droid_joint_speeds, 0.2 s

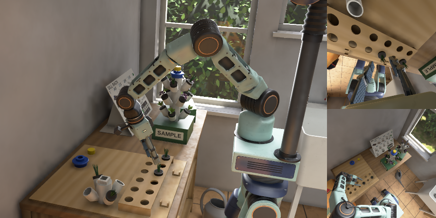R joints -46 44 -35 104 15 61 -36, 411 91 139, -29 -26 -92, 65 -76 1, 54. Torso joints 438. Base. Camera 128 1213 790, 20 -91 -36, -97 -23 5

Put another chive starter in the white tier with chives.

[0.04, 0.00, 0.00, 0.01, 0.01, 0.00, -0.03, 0.61, 0.000, 0.000, 0.000, 0.00]
